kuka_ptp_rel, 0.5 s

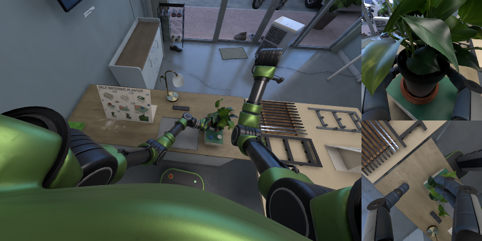R joints 4 37 94 155 104 7, 630 -329 408, -24 -16 -96, -86 49 14, 52, tips 0 -35 145, 12 34 147, -12 34 147. L joints -22 16 55 83 -74 -8, 555 -167 152, 52 -82 -26, -84 -54 0, 78, tips 0 49 145, 12 -47 146, -12 -44 146. Torso joints 719. Base. Head 11 62. Camera 99 11 955, 46 9 -88, 19 -98 0

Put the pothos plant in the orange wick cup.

R: PTP_REL {A1 0.00, A2 -0.02, A3 0.05, A4 0.00, A5 0.02, A6 -0.01}
R: GRIP(52.0)
L: PTP_REL {A1 0.02, A2 3.41, A3 -10.00, A4 1.98, A5 0.56, A6 -6.86}
L: GRIP(63.4)
